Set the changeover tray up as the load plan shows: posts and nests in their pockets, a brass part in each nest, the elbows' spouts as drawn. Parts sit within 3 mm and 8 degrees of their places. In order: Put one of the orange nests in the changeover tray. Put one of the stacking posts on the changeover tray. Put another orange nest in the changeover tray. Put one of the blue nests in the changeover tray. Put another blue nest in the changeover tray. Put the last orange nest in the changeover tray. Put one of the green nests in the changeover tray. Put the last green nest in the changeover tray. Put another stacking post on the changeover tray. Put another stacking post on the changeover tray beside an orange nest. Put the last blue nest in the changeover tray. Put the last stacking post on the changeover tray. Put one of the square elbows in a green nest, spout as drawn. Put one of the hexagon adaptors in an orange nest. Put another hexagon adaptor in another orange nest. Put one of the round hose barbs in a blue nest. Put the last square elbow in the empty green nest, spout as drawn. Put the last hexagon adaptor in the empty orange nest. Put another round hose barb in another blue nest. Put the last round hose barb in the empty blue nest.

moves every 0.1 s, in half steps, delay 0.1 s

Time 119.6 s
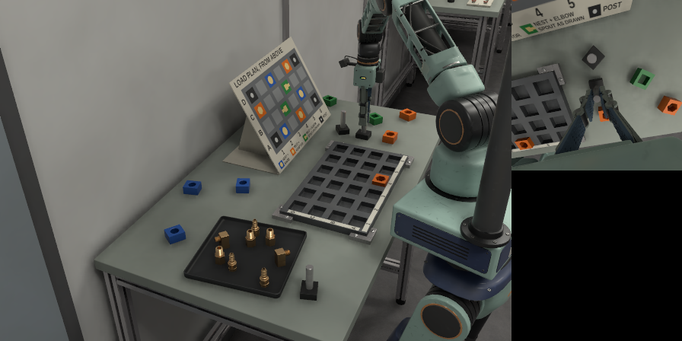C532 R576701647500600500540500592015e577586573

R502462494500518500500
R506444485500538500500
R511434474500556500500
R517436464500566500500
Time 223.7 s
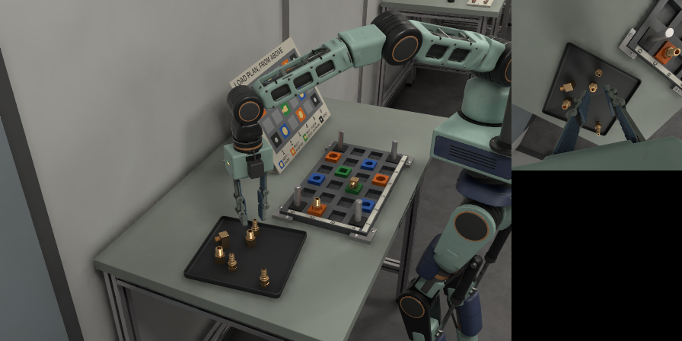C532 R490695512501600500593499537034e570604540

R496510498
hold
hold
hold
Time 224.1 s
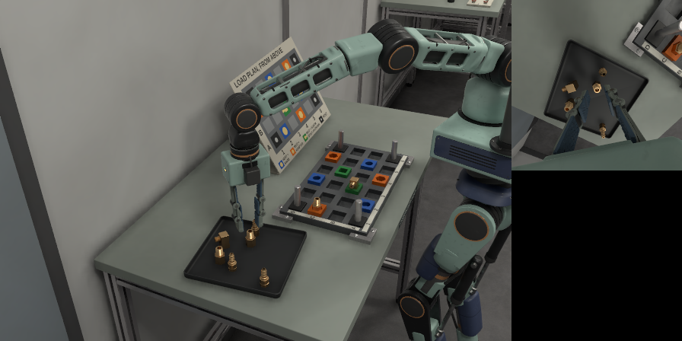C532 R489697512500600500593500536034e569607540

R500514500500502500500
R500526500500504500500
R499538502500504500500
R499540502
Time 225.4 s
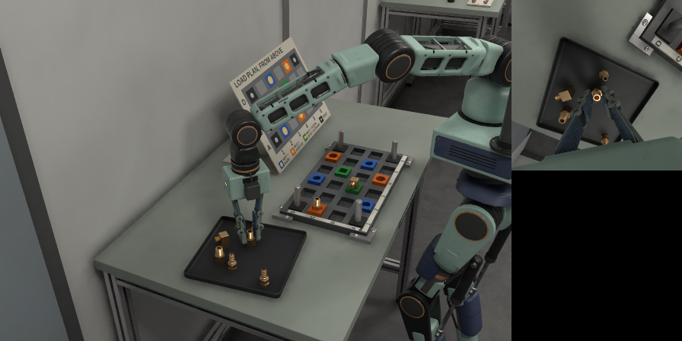C532 R489707512500600500594500534021e568612539

R503462503
R514432514500496500500
R530412532500492500500
R547410559500486500500
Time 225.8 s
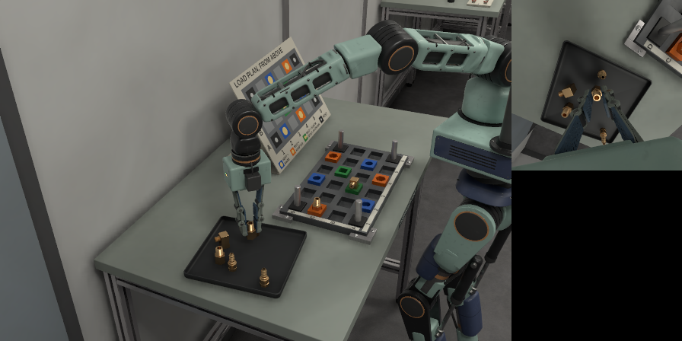C532 R490699513500600500594500535021e570605540

R559430581501480498500
R561454599502474496500e546406541
R558472611502472496500
R557486619501472498500
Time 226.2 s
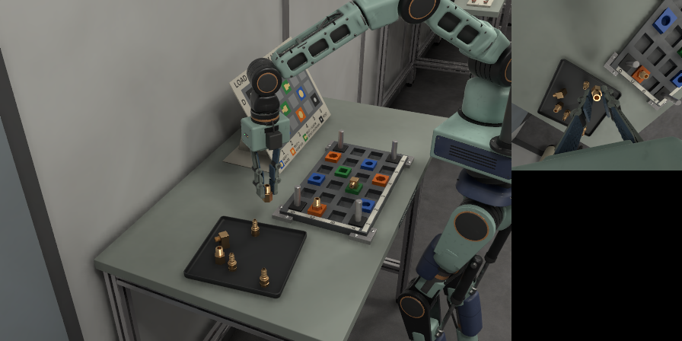C532 R502684530499600499588501548021e580580547

R553496622501470498500
R552506619501470498500
R552512615501470498500
R557516619501470498500
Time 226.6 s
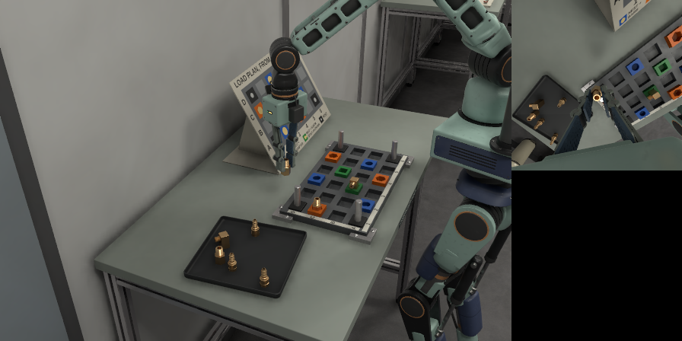C532 R513683555499600499575501567021e587567561

R560520616501472498500
R563524609501474498500
R570526603501476498500
R577528597501478498500
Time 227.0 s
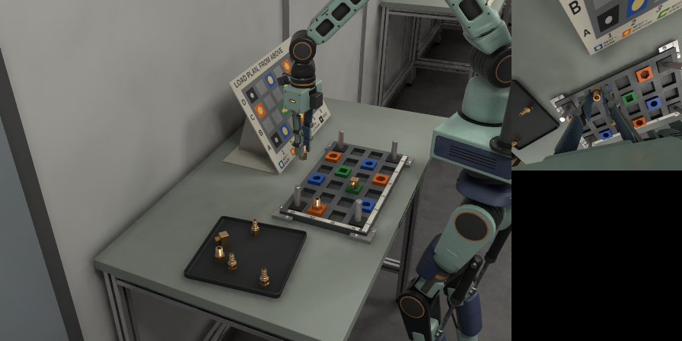C532 R526688581500600500558501581021e591561574

R582532590501482498500
R574534572500486500500e514492534
R561532551500490500500
R540530530
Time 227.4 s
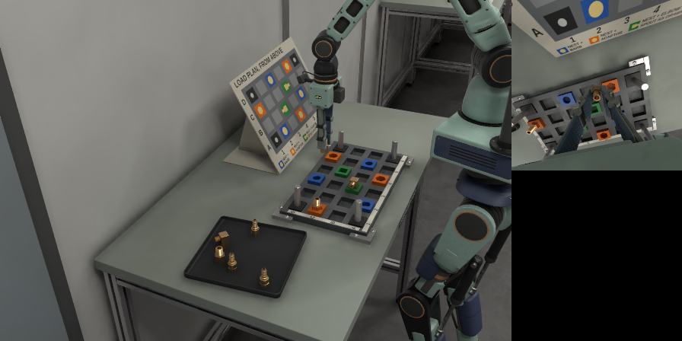C532 R543695600499600499546501589021e595558584

R519524512503498499500
R506514502
hold
hold
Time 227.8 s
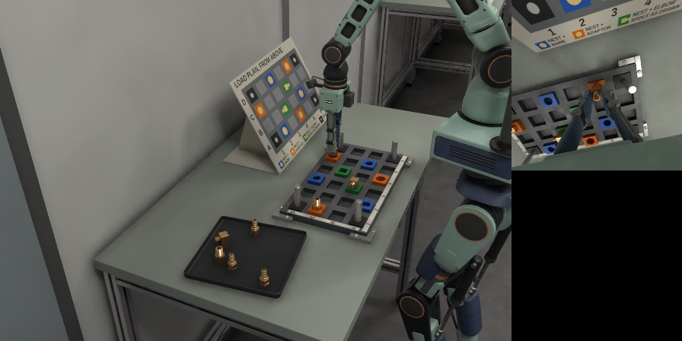C532 R548700604500600500544500590021e594559587

hold
R501502503
R500504504498500499500
R500506504
R499508502
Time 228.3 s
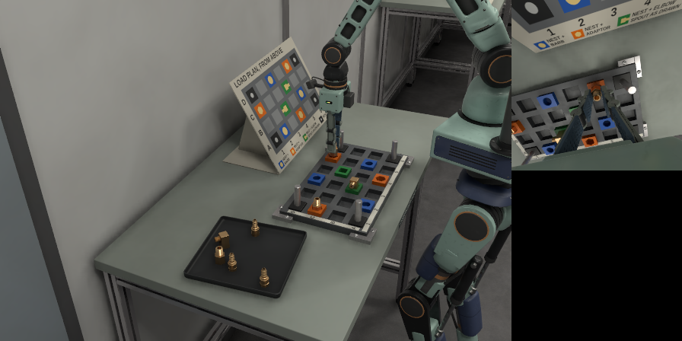C532 R548701605500600500544500590021e594560587

R500508500
R500508500
R500510500
R500510500
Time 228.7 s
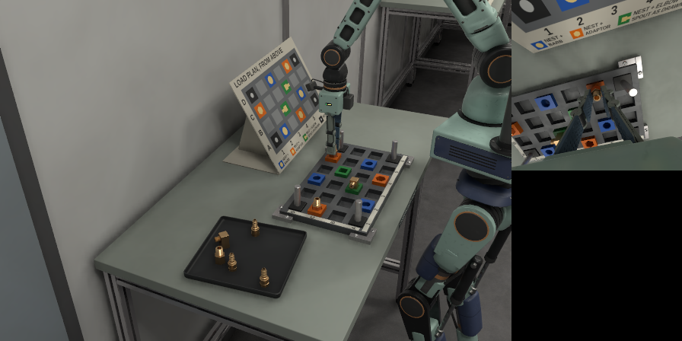C532 R548703605500600500544500590021e592561588

R500508500
R500508500
R500508500
hold
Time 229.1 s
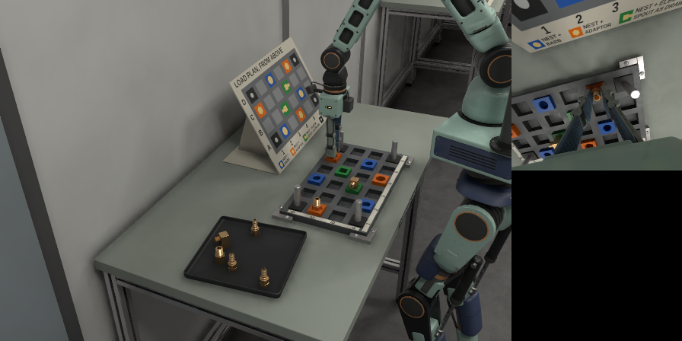C532 R548705605500600500544500590021e591562588

hold
R500500500
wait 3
R500500500500500500510
R500500500500500500507
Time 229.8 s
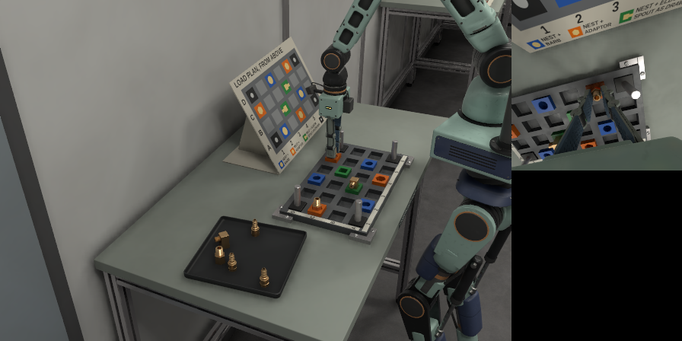C532 R548705605500600500544500590021e591562588

hold
hold
R500496500
R500484500
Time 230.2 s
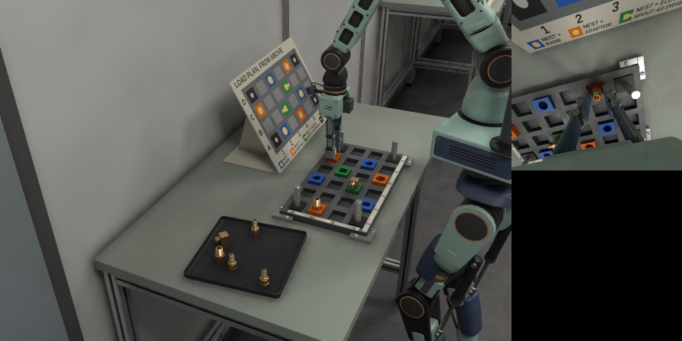C532 R548705605500600500544500590028e591562588

R500466500
R500442500
R500428500
R498430499
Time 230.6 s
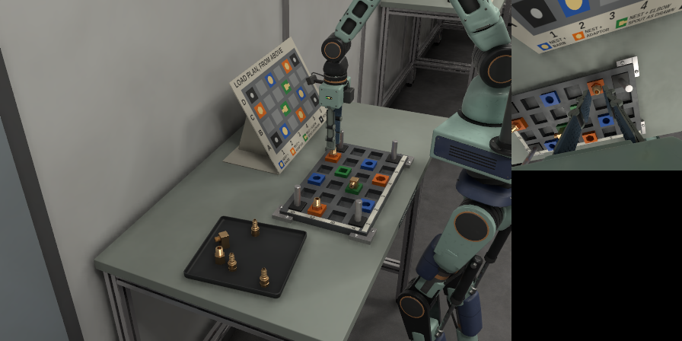C532 R548696605500600500544500590028e596558587

R498448499
R497476501
hold
hold
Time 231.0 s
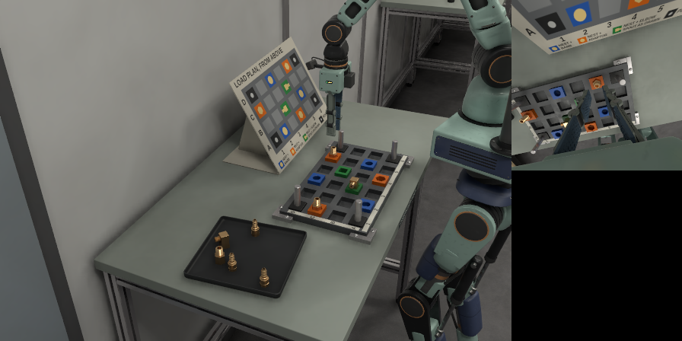C532 R548687605500600500544500590028e604553585

hold
hold
B498503500
B494508500
R501500498 B490515500
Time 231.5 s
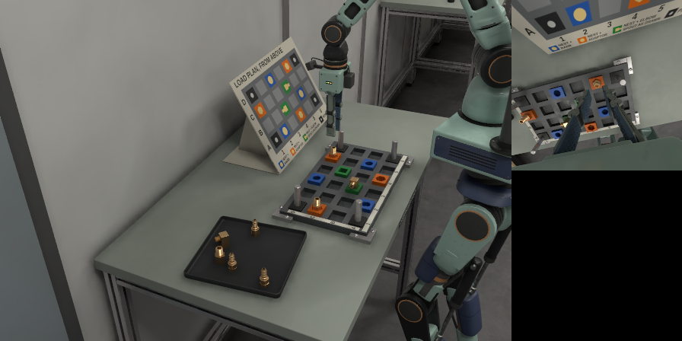C532 R548687605500600500544500590028e603553585

B485522500
B482527500
B479531500
B478533500
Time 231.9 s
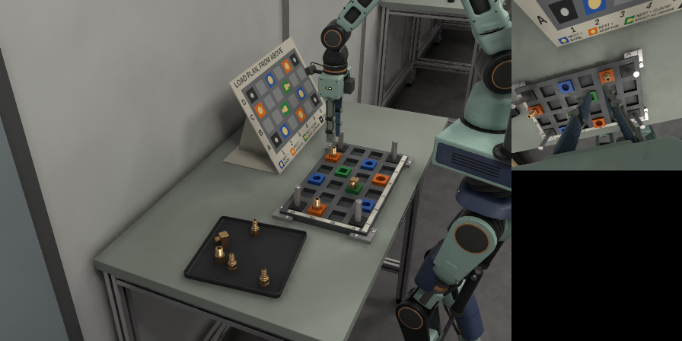C532 R547687594500600500544500590028e602553575

B478533500
B478532500
B479531500
B481527500
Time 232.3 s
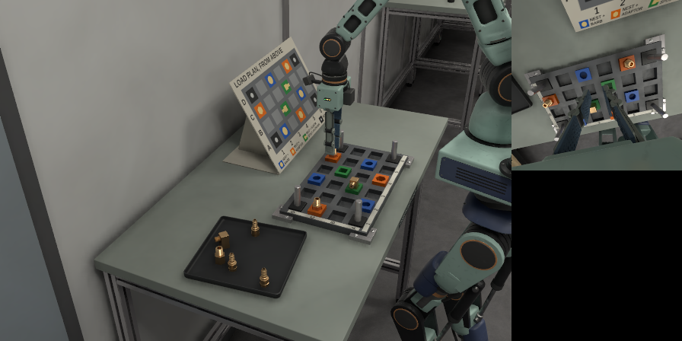C532 R544687577500600500544500590028e600553557

B485522500
B489516500
B494509500
hold
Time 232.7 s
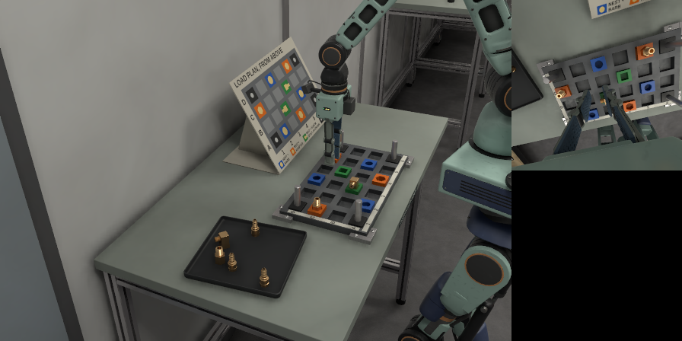C532 R543687564500600500544500590028e598553545

hold
hold
hold
hold
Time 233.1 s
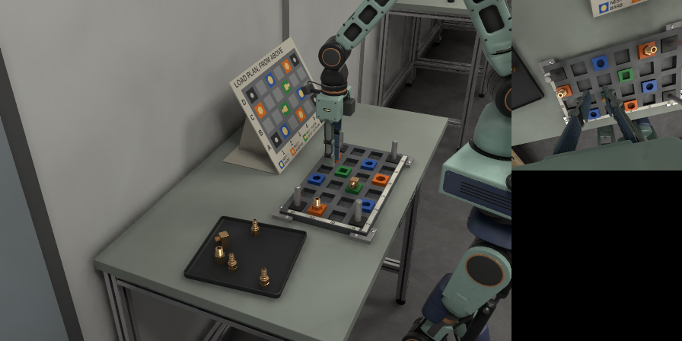C532 R543687564500600500544500590028e598553544

hold
R489500489500500500496
R473498476
R448498454
R424500438500502500500
